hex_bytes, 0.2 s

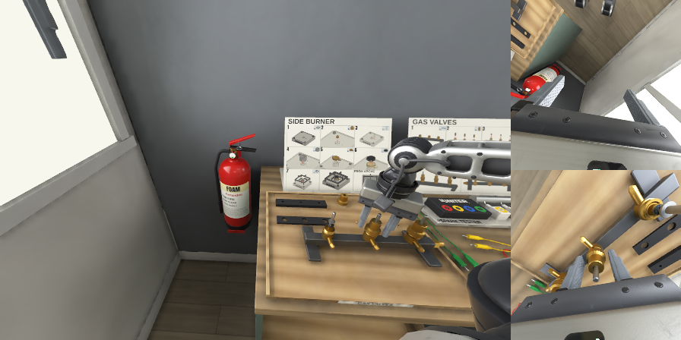R 307 371 322, 0 100 0, -84 0 55, 44. L -288 -12 226, 0 100 0, -88 0 -48, 110. Base. Head -29 32. Camera 465, 0 52 85, 100 0 0

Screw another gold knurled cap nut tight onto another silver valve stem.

7FE7FF80F7FC7FE32A98E800800800800800800000800800800800800
